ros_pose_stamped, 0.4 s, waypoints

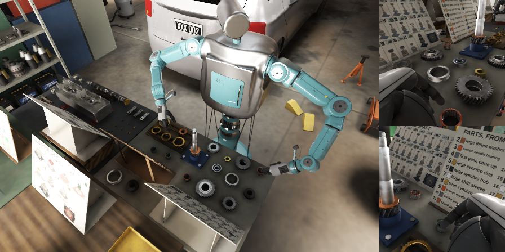R 400 -200 133, -13 49 -86, 97 25 0, 43, tips 15 7 125, 15 87 125, 6 44 75. L 325 367 59, -31 -52 -80, -86 51 0, 33, tips 15 -14 125, 15 -80 125, 6 -44 74. Base. Camera 1062 423 1105, -54 -40 -74, -56 83 -4
right_pose: {position: {x: 0.3996, y: -0.2003, z: 0.1326}, orientation: {x: -0.591, y: -0.763, z: -0.159, w: 0.206}}
right_gripper: {position: 0.0428}
right_thumb: {thumb_x: 0.0152, thumb_y: 0.0074, thumb_z: 0.1246}
right_index: {index_x: 0.0151, index_y: 0.0867, index_z: 0.1253}
right_middle: {middle_x: 0.0062, middle_y: 0.0438, middle_z: 0.0745}
left_pose: {position: {x: 0.3247, y: 0.3673, z: 0.0591}, orientation: {x: 0.468, y: -0.824, z: 0.158, w: 0.278}}
left_gripper: {position: 0.0333}
left_thumb: {thumb_x: 0.0153, thumb_y: -0.0136, thumb_z: 0.1247}
left_index: {index_x: 0.0152, index_y: -0.0802, index_z: 0.1253}
left_middle: {middle_x: 0.0061, middle_y: -0.0437, middle_z: 0.0741}
base: {forward: 0.0000, left: 0.0000, turn_left: 0.000}

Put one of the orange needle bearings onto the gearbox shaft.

right_pose: {position: {x: 0.3997, y: -0.2001, z: 0.1322}, orientation: {x: -0.591, y: -0.763, z: -0.160, w: 0.206}}
right_gripper: {position: 0.0497}
right_thumb: {thumb_x: 0.0153, thumb_y: 0.0026, thumb_z: 0.1245}
right_index: {index_x: 0.0151, index_y: 0.0909, index_z: 0.1252}
right_middle: {middle_x: 0.0062, middle_y: 0.0438, middle_z: 0.0746}
left_pose: {position: {x: 0.3326, y: 0.3471, z: 0.0240}, orientation: {x: 0.479, y: -0.839, z: 0.127, w: 0.225}}
left_gripper: {position: 0.0331}
left_thumb: {thumb_x: 0.0153, thumb_y: -0.0134, thumb_z: 0.1247}
left_index: {index_x: 0.0152, index_y: -0.0799, index_z: 0.1254}
left_middle: {middle_x: 0.0068, middle_y: -0.0437, middle_z: 0.0741}
base: {forward: -0.0002, left: 0.0005, turn_left: 0.000}
